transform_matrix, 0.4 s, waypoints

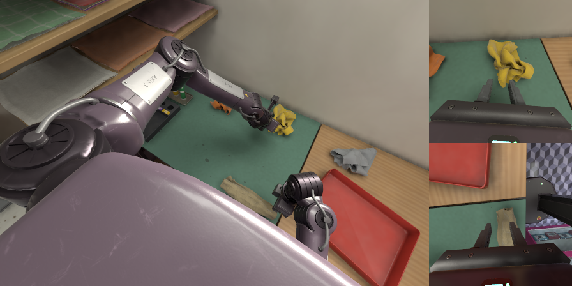R 347 -77 101, 0 -1 -100, -100 -1 0, 40. L 668 111 94, 66 -11 -74, -17 -99 0, 35. Base. Head 35 59. Camera 111 39 747, 41 29 -86, 57 -82 0
right matrix: 0.006 -1.000 0.000 0.347 -1.000 -0.006 -0.007 -0.077 0.007 0.000 -1.000 0.101; gripper: 0.040
left matrix: 0.733 -0.170 0.659 0.668 -0.129 -0.985 -0.111 0.111 0.668 -0.003 -0.744 0.094; gripper: 0.035
base: 0.000 0.000 0.000
head: 0.608 1.037

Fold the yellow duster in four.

right matrix: 0.006 -1.000 0.000 0.347 -1.000 -0.006 -0.007 -0.078 0.007 0.000 -1.000 0.101
left matrix: 0.795 -0.067 0.602 0.669 -0.055 -0.998 -0.039 0.046 0.604 -0.002 -0.797 0.032; gripper: 0.032
